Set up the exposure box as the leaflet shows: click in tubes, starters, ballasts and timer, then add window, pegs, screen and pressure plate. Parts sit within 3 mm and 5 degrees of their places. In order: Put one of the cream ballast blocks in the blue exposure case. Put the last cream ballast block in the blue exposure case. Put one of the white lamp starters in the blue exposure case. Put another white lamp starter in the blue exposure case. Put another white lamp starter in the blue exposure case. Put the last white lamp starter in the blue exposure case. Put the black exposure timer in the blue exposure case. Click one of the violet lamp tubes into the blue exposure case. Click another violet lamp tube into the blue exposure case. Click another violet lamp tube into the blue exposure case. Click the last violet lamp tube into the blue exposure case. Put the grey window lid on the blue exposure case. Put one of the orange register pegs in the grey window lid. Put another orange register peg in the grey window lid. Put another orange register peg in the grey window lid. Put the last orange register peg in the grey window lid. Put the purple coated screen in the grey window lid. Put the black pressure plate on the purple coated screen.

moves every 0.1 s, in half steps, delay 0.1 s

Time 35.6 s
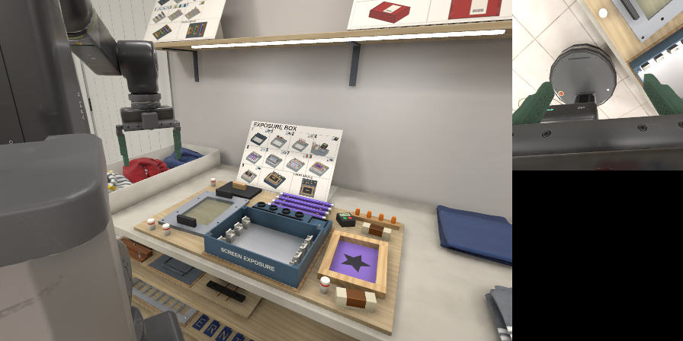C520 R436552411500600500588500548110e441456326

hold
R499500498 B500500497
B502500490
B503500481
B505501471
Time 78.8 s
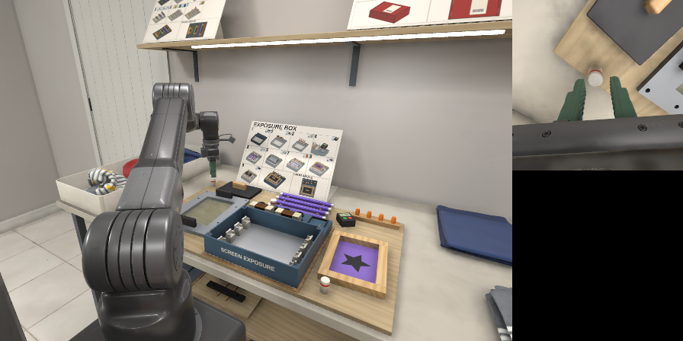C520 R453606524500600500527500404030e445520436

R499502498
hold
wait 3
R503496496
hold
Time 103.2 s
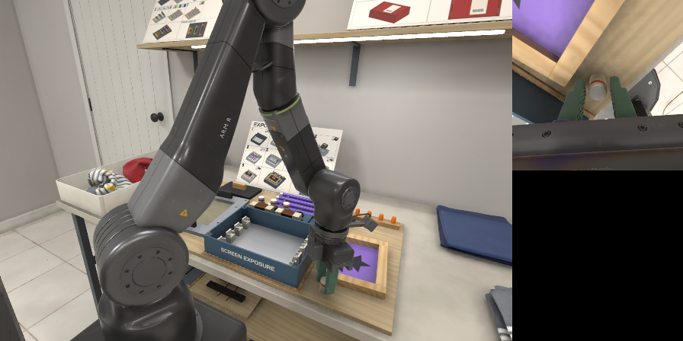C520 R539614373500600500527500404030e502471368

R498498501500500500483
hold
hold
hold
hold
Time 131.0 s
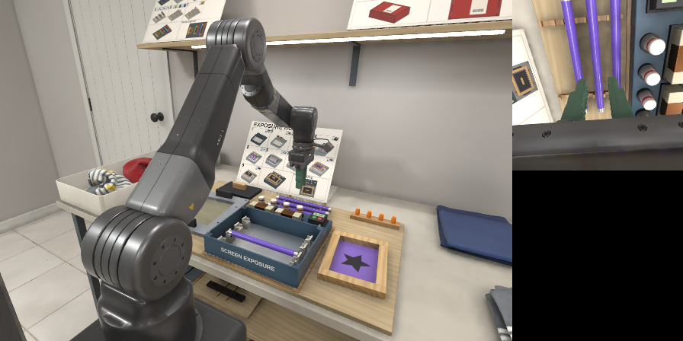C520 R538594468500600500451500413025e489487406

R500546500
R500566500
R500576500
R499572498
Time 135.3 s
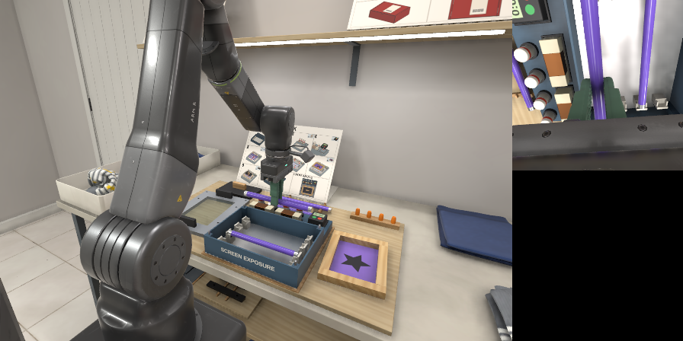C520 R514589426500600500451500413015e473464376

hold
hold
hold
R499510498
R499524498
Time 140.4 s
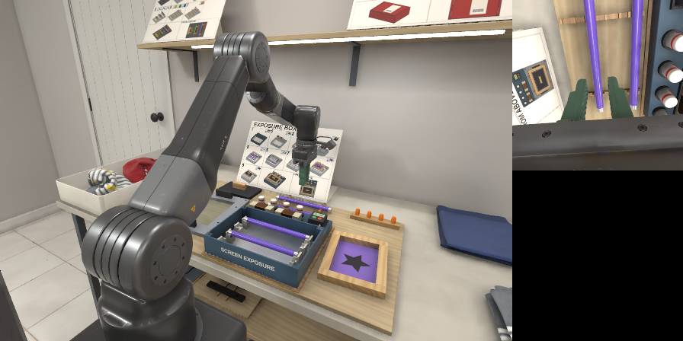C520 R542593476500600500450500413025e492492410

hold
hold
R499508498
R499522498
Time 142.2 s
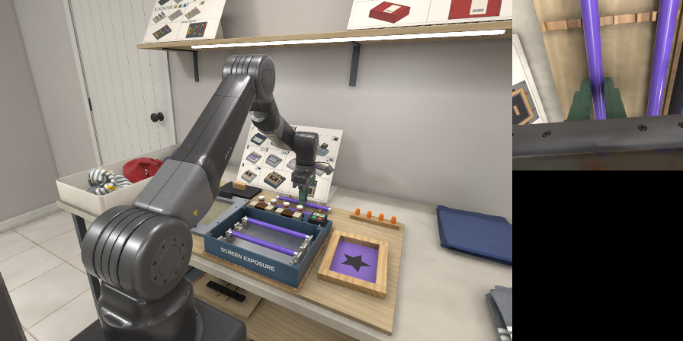C520 R543615476500600500451500413015e495503417

hold
R499498498500500500494
hold
R499498498500500500504
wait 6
R499492498
R499480498
R497456495
R493436488
R483422470
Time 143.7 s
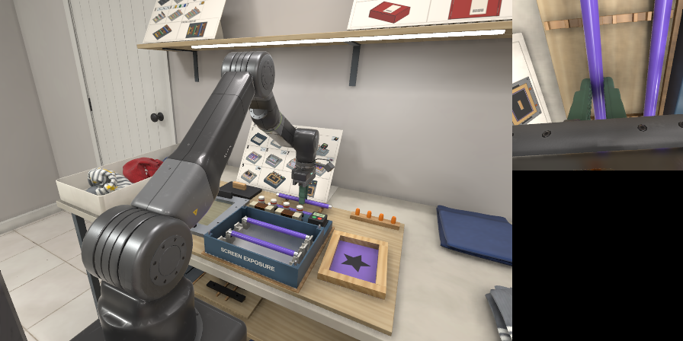C520 R543609476500600500451500413015e494498414

R475420455
R466424439
R458434429
R455450422
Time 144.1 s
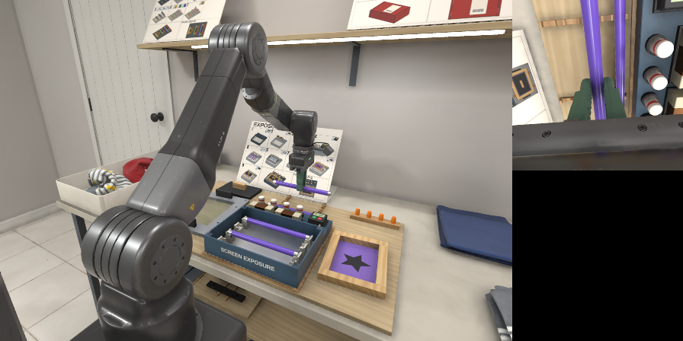C520 R537593465500600501451501413015e487482402

R452466414
R450482411
R449492409
R448498407
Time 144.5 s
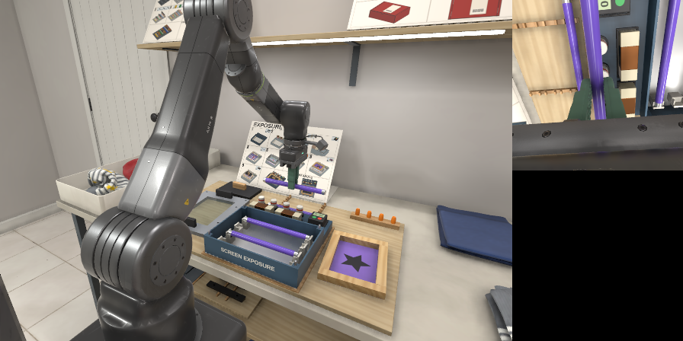C520 R526587447500600501451501413015e480471388

R448500407
R448498410
R450498414
R457498423
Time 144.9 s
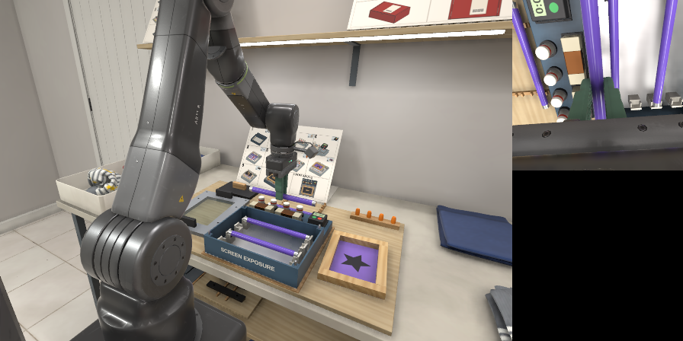C520 R515587428500600500451501413015e472463374

R466500439
R479502462
R489504481
R496508493
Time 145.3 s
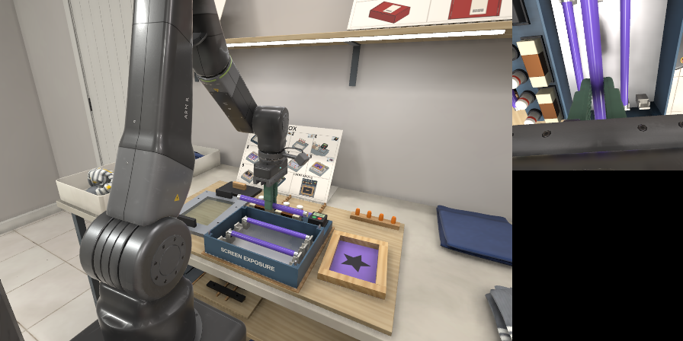C520 R509587417500600500451500413015e469461368

R499512498
hold
hold
hold
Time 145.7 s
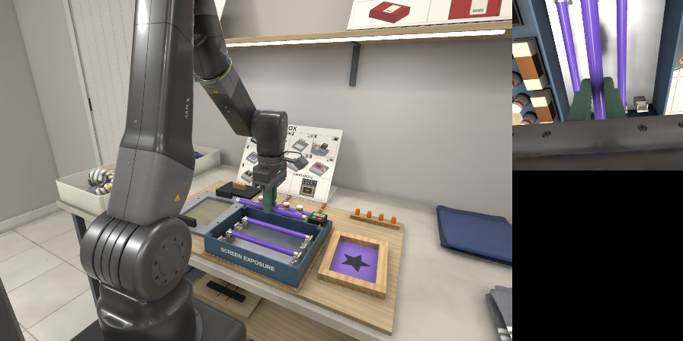C520 R509589416500600500451500413015e470461369

R500512500
R500526500
R500544500
R499556498
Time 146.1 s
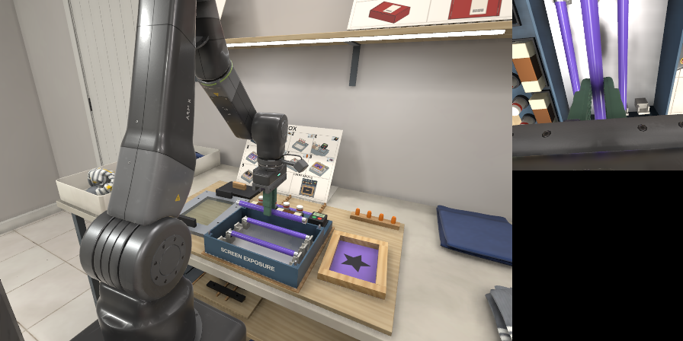C520 R509593416500600500451500413015e472463374

R499558498
R499550498
R499538498
R499526498
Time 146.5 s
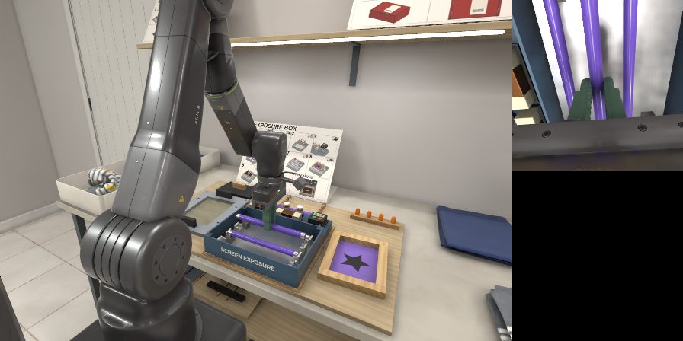C520 R509605416500600500451500413015e476467383

R499520498
R499518498
R500520500
R500522500
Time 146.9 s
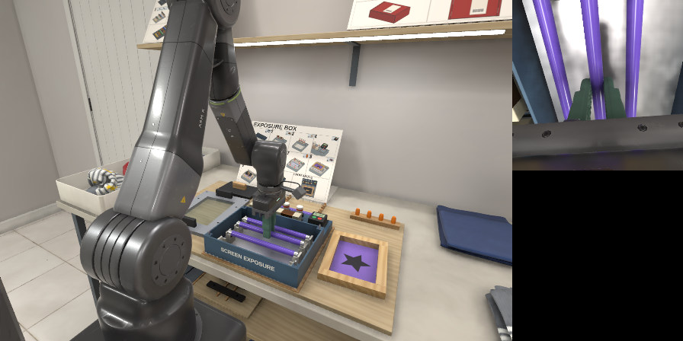C520 R509610416500600500451500413015e478470387

R499516498
hold
hold
R499508498
R499504498
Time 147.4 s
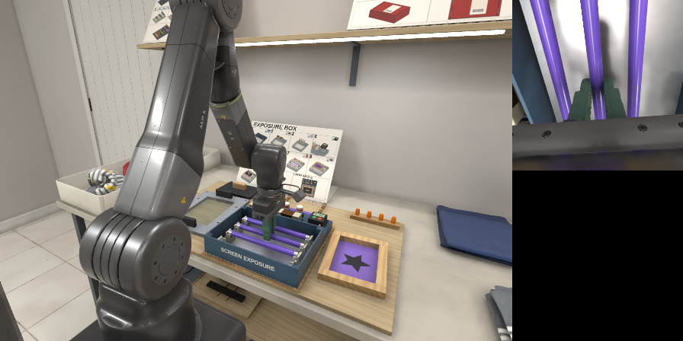C520 R509611416500600500451500413015e478470387

R499500498
R499496498
hold
hold
R499498498500500500510
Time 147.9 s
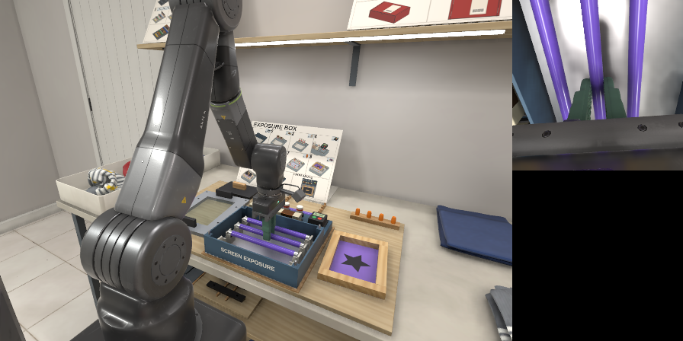C520 R509611417500600500451500413015e478470387

hold
hold
hold
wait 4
R500492500
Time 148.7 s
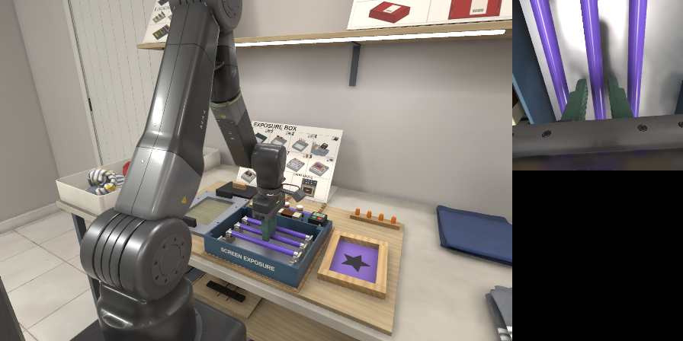C520 R509611416500600500451500413025e478470387

R502478503500500500497
R511452517
R521432534
R531430556
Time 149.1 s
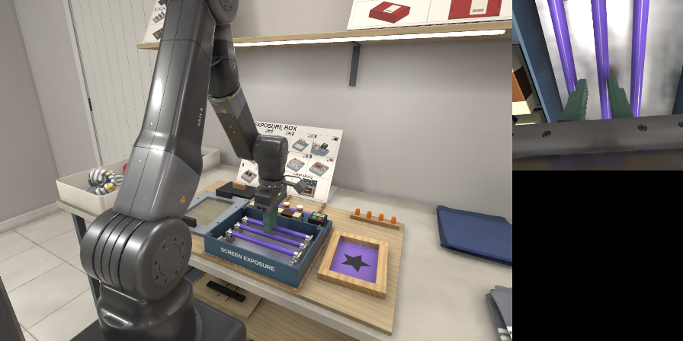C520 R511602420500600500451500413025e476467382

R542444575
R550468589
R552486594
R553496596
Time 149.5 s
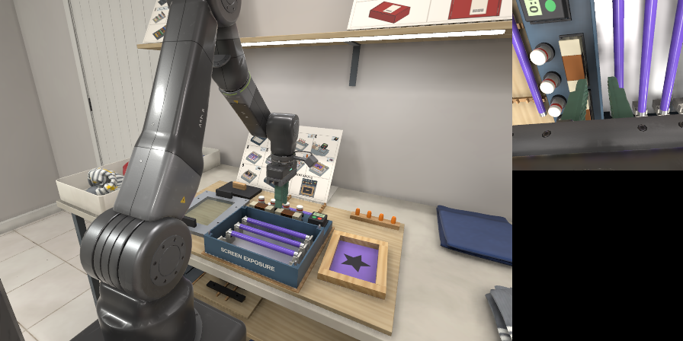C520 R522593439500600500451500413025e479470387

R554498593
R549500585
R540500572
R525498545
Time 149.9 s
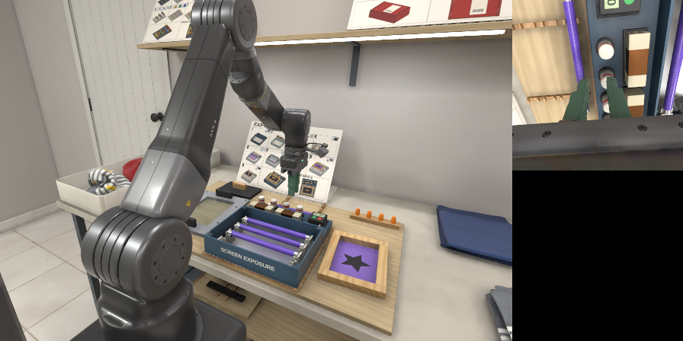C520 R532594457500600500451500413022e486480399

R513498523
hold
R500500500
hold
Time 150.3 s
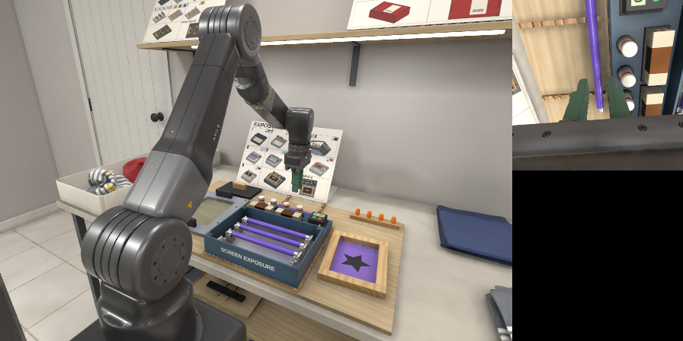C520 R534593460500600500451500413022e487482401

hold
R500508500
R500522500
R500546500
R500566500
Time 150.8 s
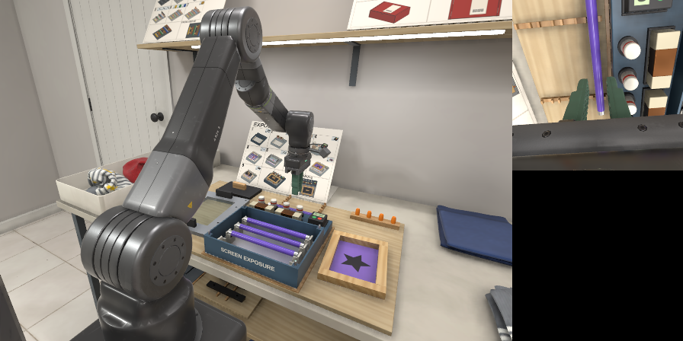C520 R534599461500600500451500413022e488484403

R500576500
R499572498
R499552498
R499532498
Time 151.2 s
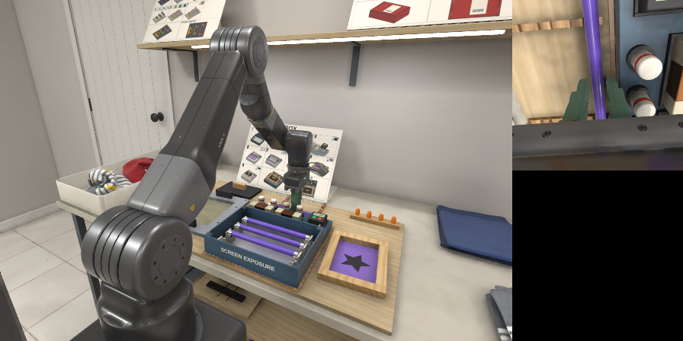C520 R534614461500600500451500413022e491491409

hold
R499502498
hold
R499498498500500500488
hold
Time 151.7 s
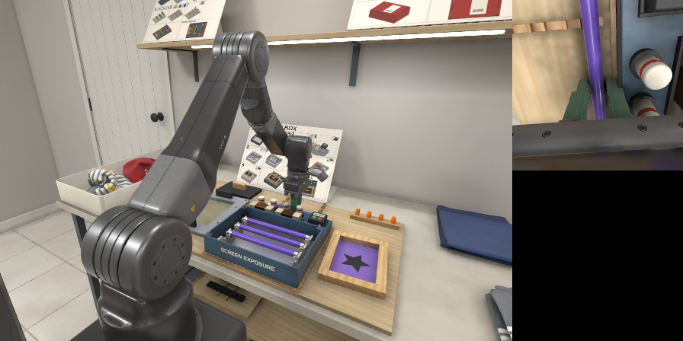C520 R534615461500600500451500413022e491492410

hold
hold
R499500498
hold
R499500498500500500494
hold
R499500498500500500504
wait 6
R499490498
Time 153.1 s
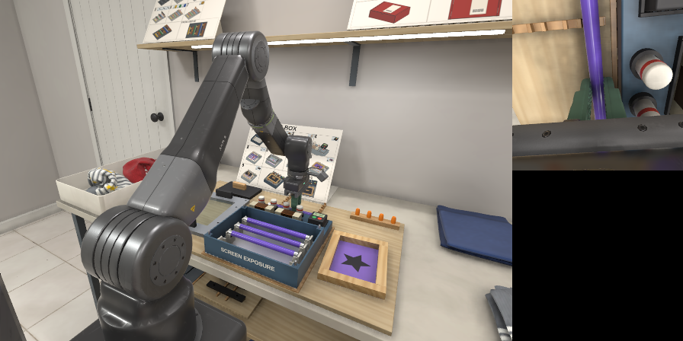C520 R534615461500600500451500413015e491492410

R499478498
R499452498
R497428495
R489412481
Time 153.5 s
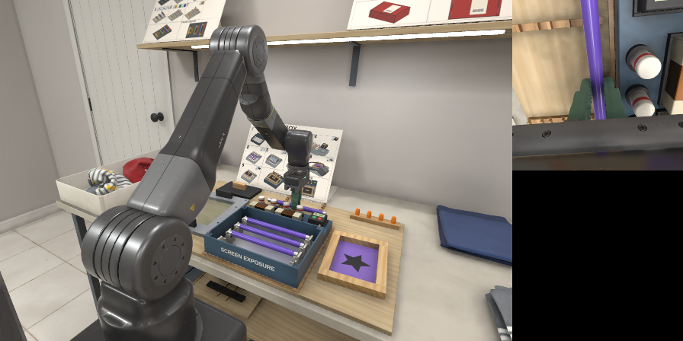C520 R534606461500600500451500413015e489487406

R481412465
R469420444
R457436428
R450458414
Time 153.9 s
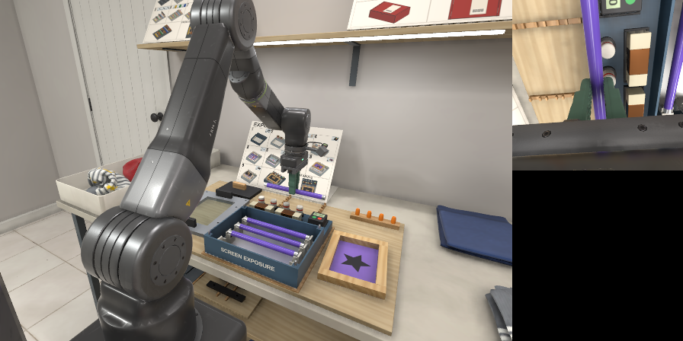C520 R528590450500600500451500413015e482474392

R448480406
R446494402
R446498402
R446498402
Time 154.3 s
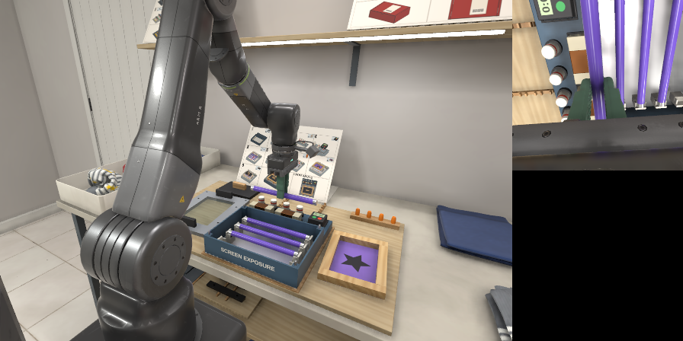C520 R516587429500600500451500413015e474464377

R446498402
R445498400
R447498404
R452500414
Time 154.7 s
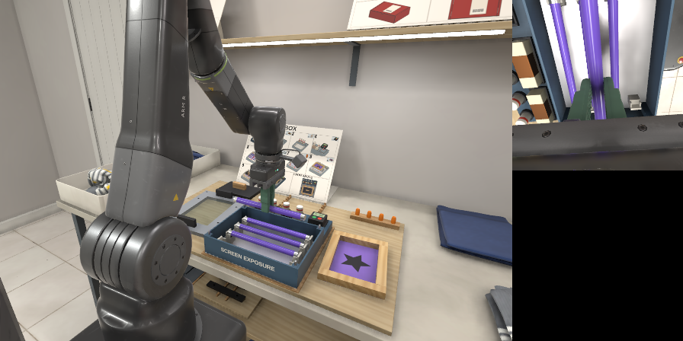C520 R505587408500600500451500413015e466458361

R461500430
R474502453
R486504476
R495508491
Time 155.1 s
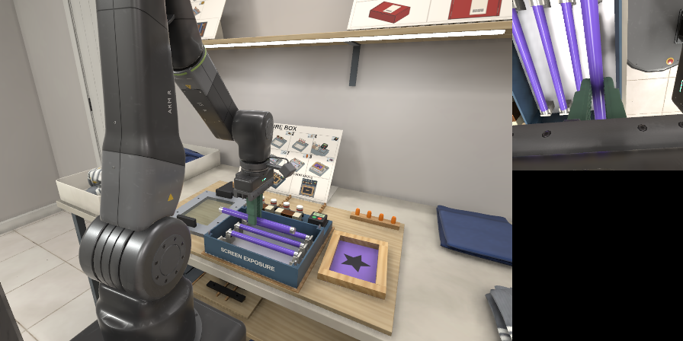C520 R499588398500600500451500413015e462456353

R499512498
hold
hold
R500500500
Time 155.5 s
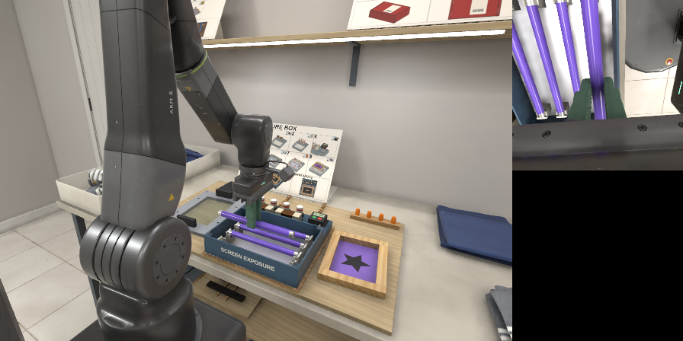C520 R499589397500600500451500413015e463457355

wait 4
R500500500
hold
hold
R498512501
R498526501
R500544500
